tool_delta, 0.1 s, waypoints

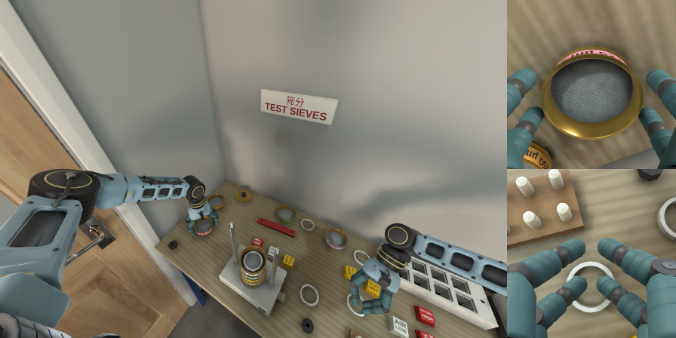R 310 599 150, -44 79 -43, -70 0 71, 9, tips 18 -12 131, 19 13 131, -19 12 131, -19 -12 131. L -214 633 430, 0 100 0, -87 0 -49, 87, tips 19 51 131, 19 -51 131, -19 -51 131, -19 51 131. Base. Camera 661, 0 61 79, 100 0 0

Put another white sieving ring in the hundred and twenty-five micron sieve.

R499499500500500500499t500500499i500500499m500500500r500500500 L499500501500501500498t500498500i500503500m500502500r500497500 B500500500
